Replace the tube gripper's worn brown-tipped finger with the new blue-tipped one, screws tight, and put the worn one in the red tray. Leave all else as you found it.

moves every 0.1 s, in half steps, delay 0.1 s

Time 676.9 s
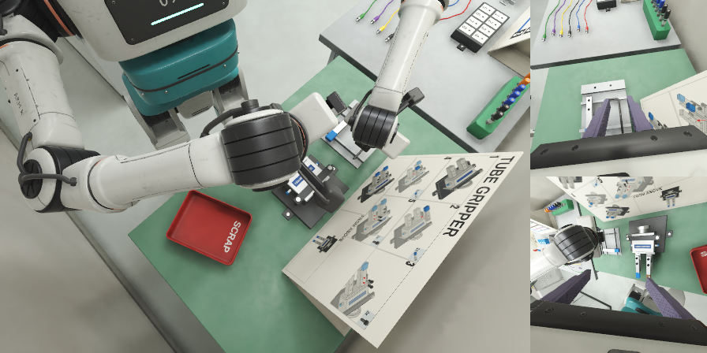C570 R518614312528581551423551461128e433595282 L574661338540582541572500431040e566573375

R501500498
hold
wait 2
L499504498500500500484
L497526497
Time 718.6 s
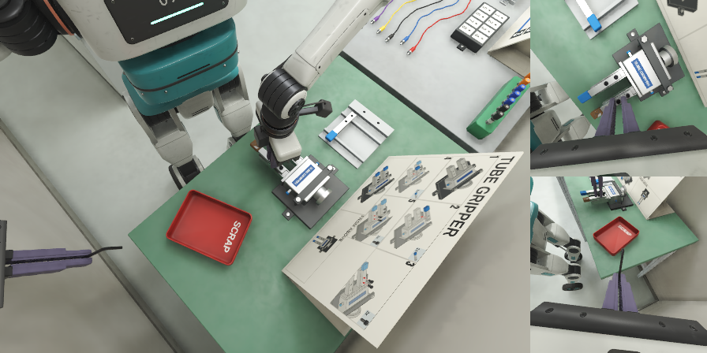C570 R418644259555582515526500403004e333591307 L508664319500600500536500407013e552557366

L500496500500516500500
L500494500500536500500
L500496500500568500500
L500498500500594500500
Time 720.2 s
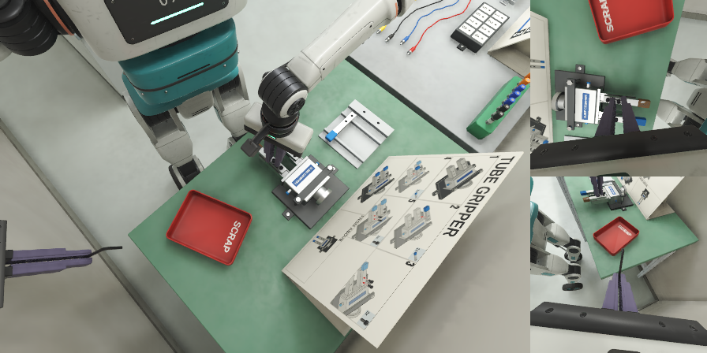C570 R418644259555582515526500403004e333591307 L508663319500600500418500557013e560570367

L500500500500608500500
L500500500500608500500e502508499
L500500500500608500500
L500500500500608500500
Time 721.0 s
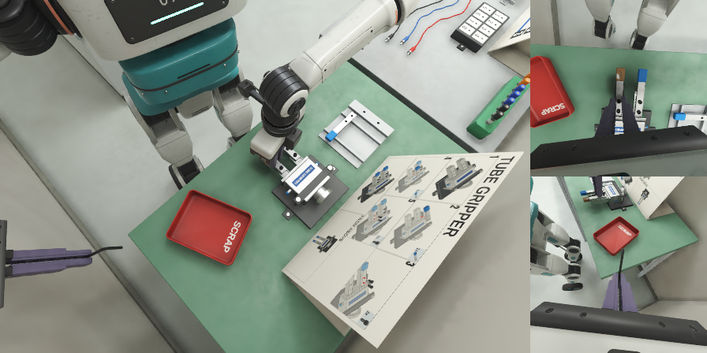C570 R418644259555582515526500403004e333591307 L508663319500600500563500578013e562575368

L500500500500608500500
L500500500499604498500e499504498
L500504500499578498500
L500508500500550500500
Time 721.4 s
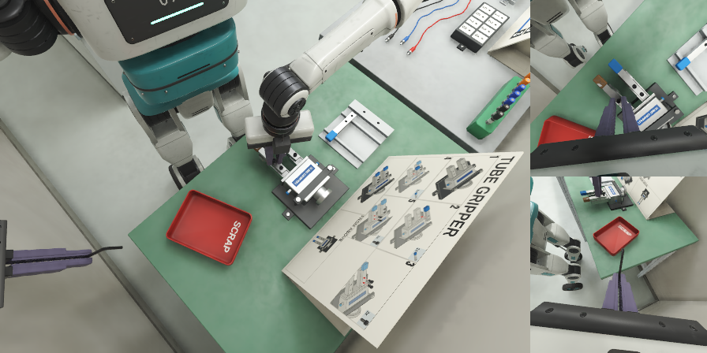C570 R418644259555582515526500403004e333591307 L508663319500600500600500500013e562577368

L500506500500524500500
hold
L500500500500500500500
hold
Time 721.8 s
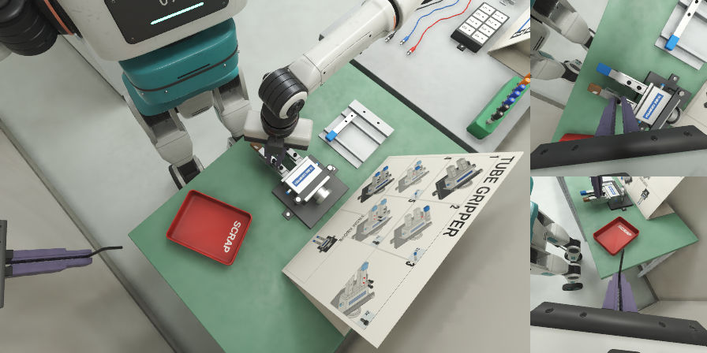C570 R418644259555582515526500403004e333591307 L508664319500600500599500484013e562578368

L500500500500500500487
hold
hold
hold
L500500500500492500500
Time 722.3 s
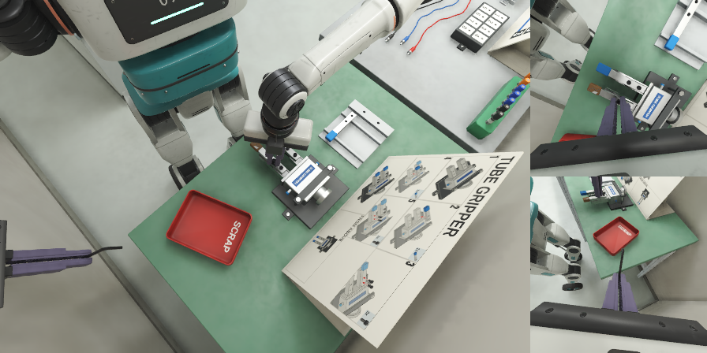C570 R418644259555582515526500403004e333591307 L508664319500600500599500484008e562578368

L500498500500456500500
L500498500500416500500
L500498500500398500500e495488497
L498500501500394500500
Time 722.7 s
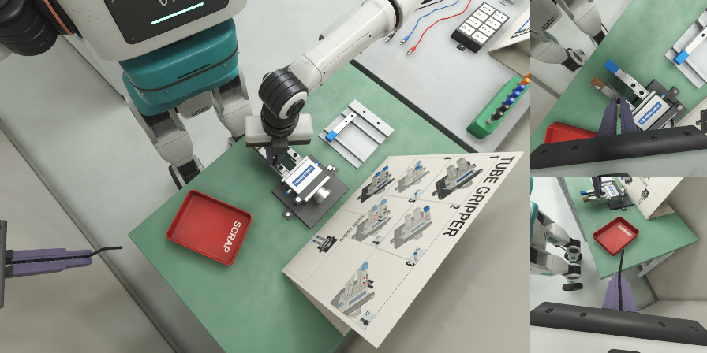C570 R418644259555582515526500403004e333591307 L508664319500600500598500517008e562578368

L498500501500394500500
L498498501501394502500e498490501
L498498501499394502500
L498498499498394501500
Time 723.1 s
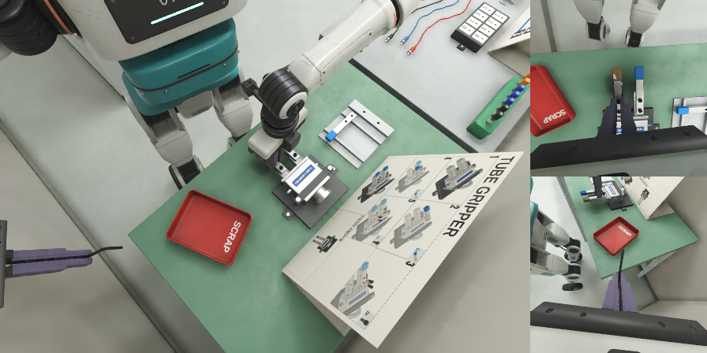C570 R418644259555582515526500403004e333591307 L508664319500600500556500583008e562575367

L498498499500396500500e496488499
L498500499501396502500
L498500499498394501500
L498500499498394501500e496486499
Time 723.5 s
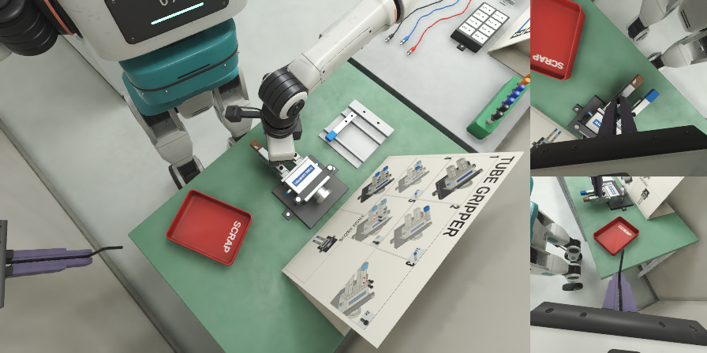C570 R418644259555582515526500403004e333591307 L508664319500600500479500598008e561573367

L498500499498394501500
L498500499499394502500
L498500499499394502500
L499500498500394500500e493484498
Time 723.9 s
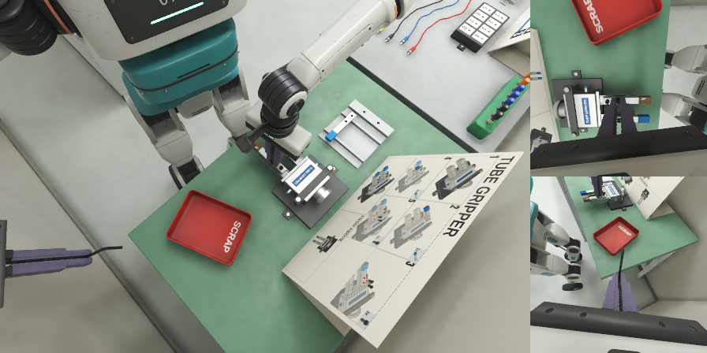C570 R418644259555582515526500403004e333591307 L508664320500600500415500552008e560571367

L499500496500394500500
L499500496498394501500
L499500498498396501500
L499500498500396500500e489480499
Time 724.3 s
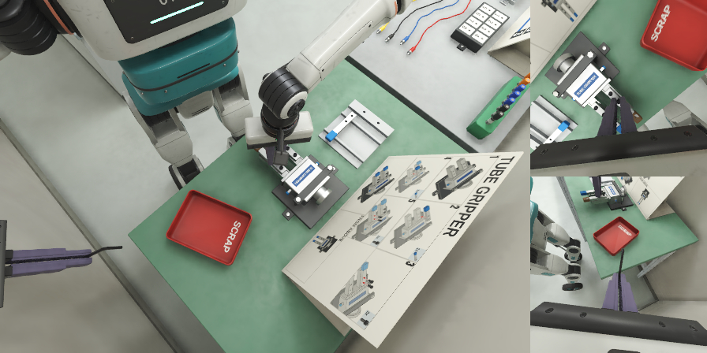C570 R418644259555582515526500403004e333591307 L508664320500600500403500474008e559568367

L499500498500394500500
L499500498500394500500
L499500498500394500500
L499500498499394498500
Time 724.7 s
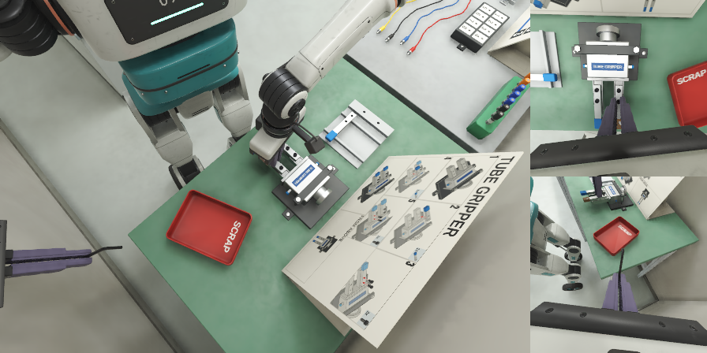C570 R418644259555582515526500403004e333591307 L508664319500600500451500413008e557564367

L499500498499394498500
L499500498500402500510
L500500500500440500505e491484499
L500500500500480500500
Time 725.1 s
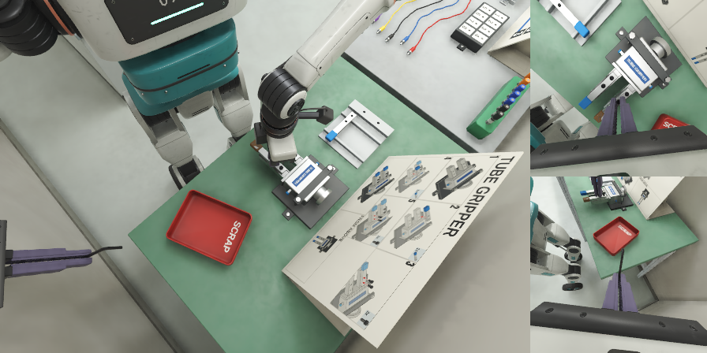C570 R418644259555582515526500403004e333591307 L508664319500600500527500404008e554561366

hold
L502500499500500500500
hold
L502500499500502500500
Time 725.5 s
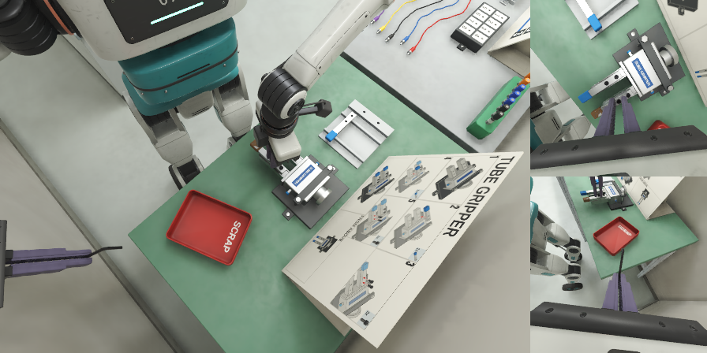C570 R418644259555582515526500403004e333591307 L508664319500600500536500407013e554559366

L500496500500516500500
L500494500500536500500
L500496500500568500500
L500500500500594500500
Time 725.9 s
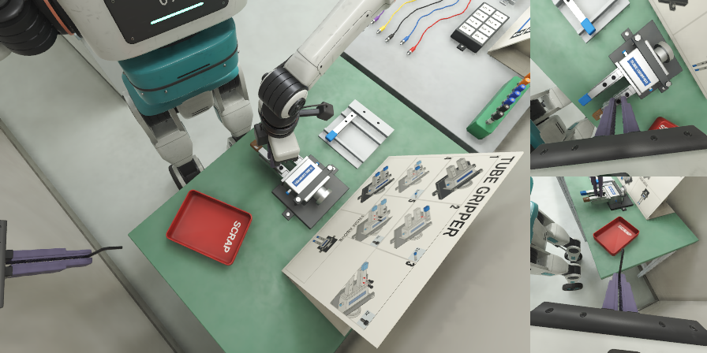C570 R418644259555582515526500403004e333591307 L508663319500600500523500403013e554560366

L500500500500606500500
L500500500500608500500
L500500500500608500500e507512502
L500500500500608500500
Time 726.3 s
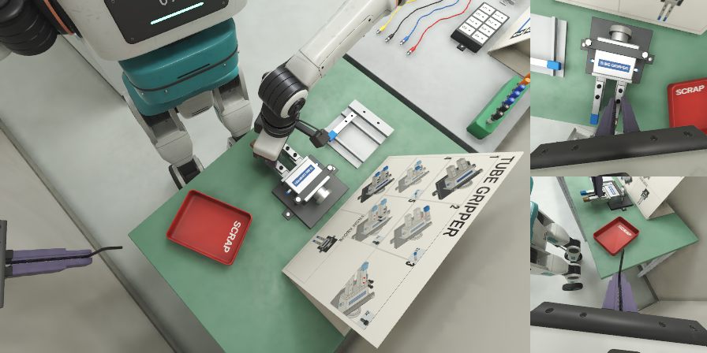C570 R418644259555582515526500403004e333591307 L508663319500600500449500414013e557564367

L500500500500608500500
L500500500500608500500
L500500500500608500500
L500500500500608500500e507510502
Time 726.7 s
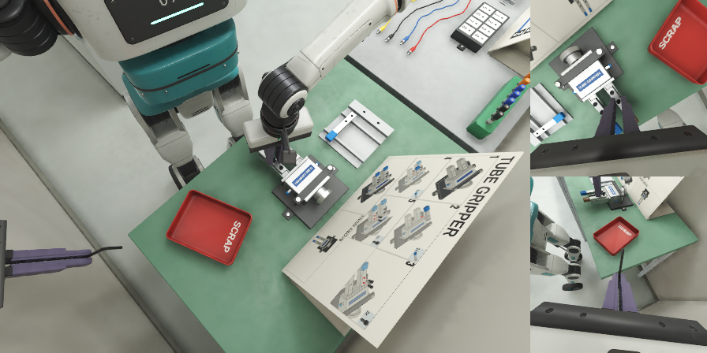C570 R418644259555582515526500403004e333591307 L508663319500600500402500479013e559568367

L500502500500608500500
L500500500500608500500
L500500500500608500500
L500500500500608500500e502508501
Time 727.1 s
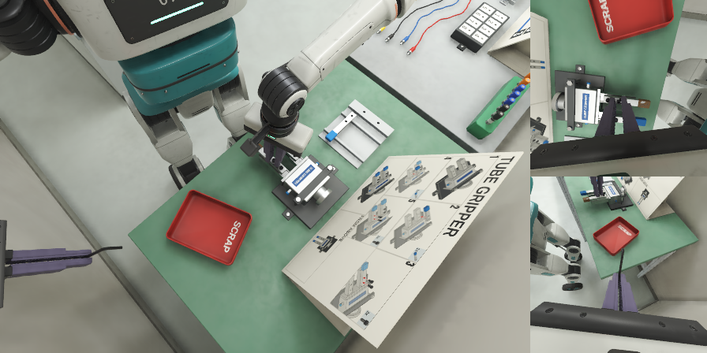C570 R418644259555582515526500403004e333591307 L508663319500600500418500557013e560571367

L500500500500608500500
L500500500500608500500
L500500500502608499500
L500500500502608499500e502504499
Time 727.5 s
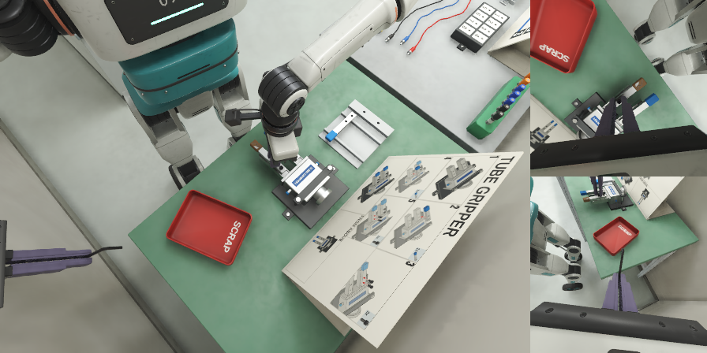C570 R418644259555582515526500403004e333591307 L508663319500600499486501599013e561573368

L500500500500608500500
L500500500500608500500
L500500500500608500500
L500500500500608500500
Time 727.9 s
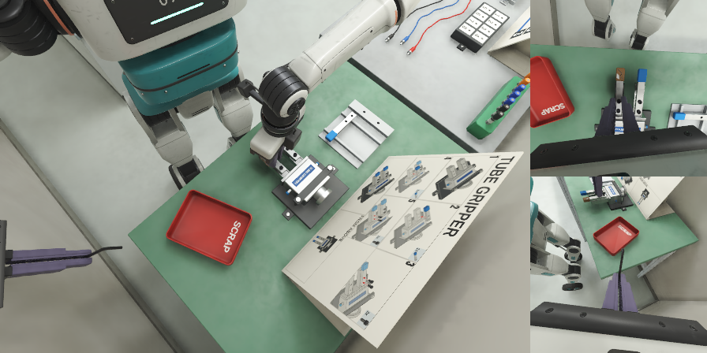C570 R418644259555582515526500403004e333591307 L508663319500600500563500577013e562576368

L500500500500608500500e499506498
L500502500500602500500
L500504500500578500500
L500506500499550498500
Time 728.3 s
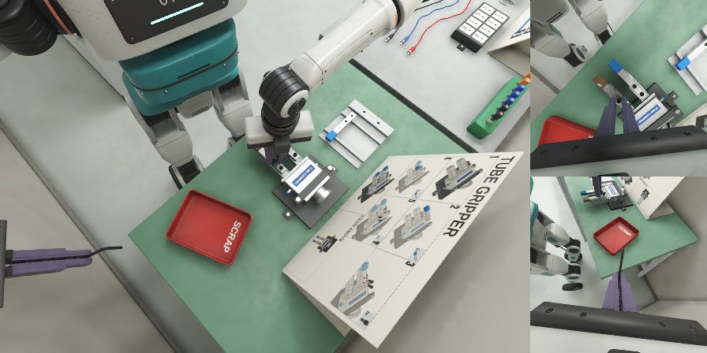C570 R418644259555582515526500403004e333591307 L508663319500600500600500508013e563578368

L500504500499524498500
hold
hold
L500500500500500500487
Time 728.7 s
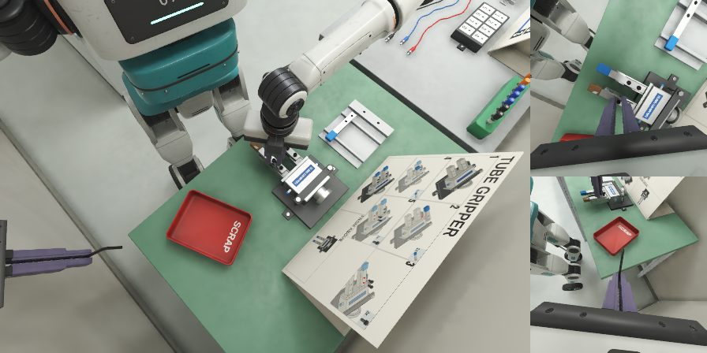C570 R418644259555582515526500403004e333591307 L508664319500600500599500484013e563579368

L500500500
hold
hold
hold
L500500500501500502500
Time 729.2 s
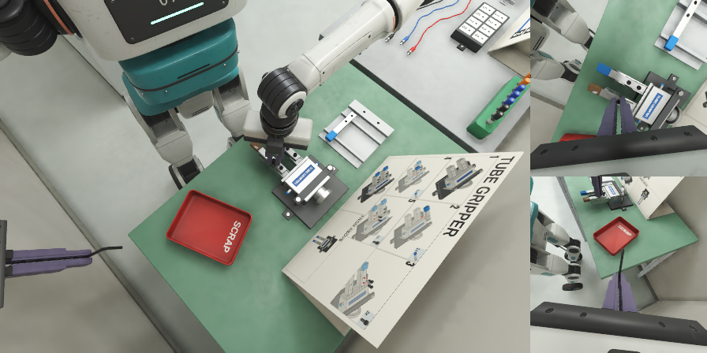C570 R418644259555582515526500403004e333591307 L508664319501600500599499484008e562578367

L500500500501492502500
L500500500500456500500e498494499
L500500500500416500500
L500500500500398500500
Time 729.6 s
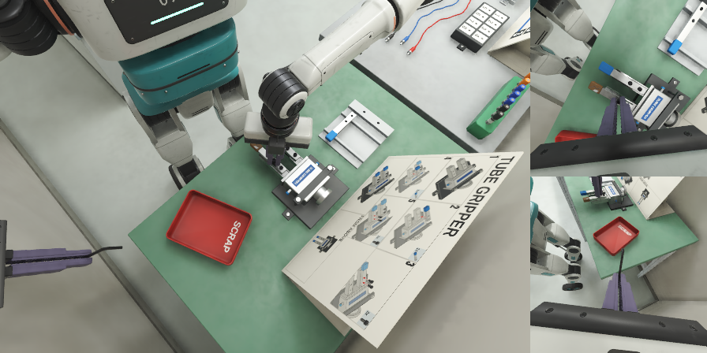C570 R418644259555582515526500403004e333591307 L508664319500600500600500499008e562578368

L500500500500394500500e498488501
L498500501500394500500
L498500501500394500500
L498500499498396501500
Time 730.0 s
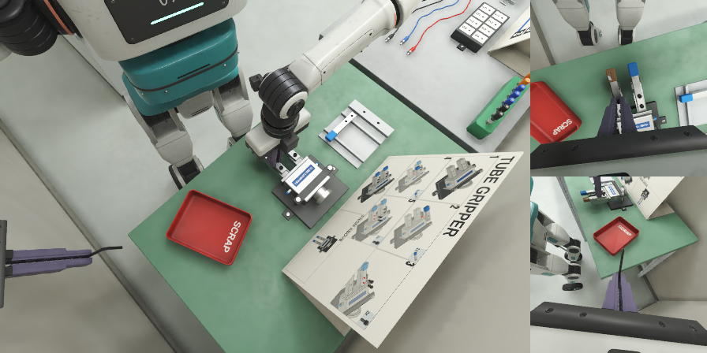C570 R418644259555582515526500403004e333591307 L508664319500600500571500570008e562576367

L498500499498396501500e498488501
L498500499499394502500
L498500499499394502500
L498500499498394501500e496488499
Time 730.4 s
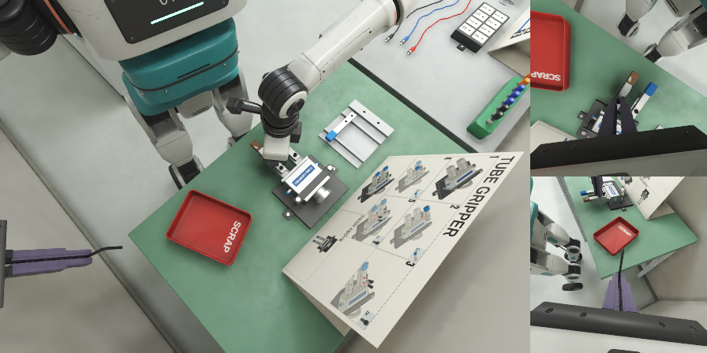C570 R418644259555582515526500403004e333591307 L508664319500600500499500600008e561574367

L498500499500394500500
L498500499500394500500
L498500499498394501500e496486501
L498500499498394501500
